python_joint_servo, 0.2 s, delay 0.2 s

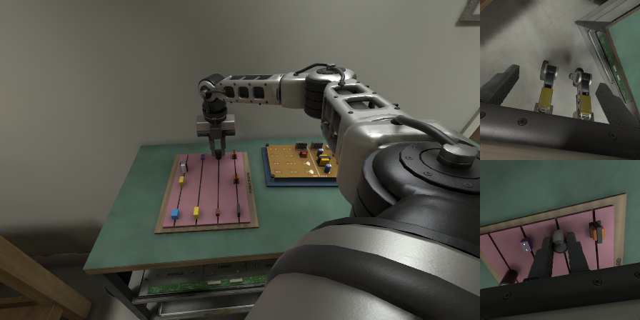R joints 81 60 -91 71 -91 80 -123, 497 -436 862, 0 0 -100, -72 -69 0, 20. L joints 105 37 -91 111 -76 93 -106, 388 113 1022, 0 0 -100, 0 -100 0, 110. Torso joints 392. Base. Head -50 40. Camera 95 -65 1275, 49 -59 -64, -77 -64 0
right.servo_j([1.413, 1.048, -1.581, 1.233, -1.593, 1.404, -2.150])
right.gripper.move(0.020)
left.servo_j([1.834, 0.643, -1.588, 1.936, -1.324, 1.626, -1.842])
left.gripper.move(0.110)
torso.move(0.392)
base.move(0.000, 0.000, 0.000)
head.move(-0.874, 0.691)

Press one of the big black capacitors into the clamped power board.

right.servo_j([1.487, 1.125, -1.551, 1.322, -1.590, 1.504, -2.038])
right.gripper.move(0.000)
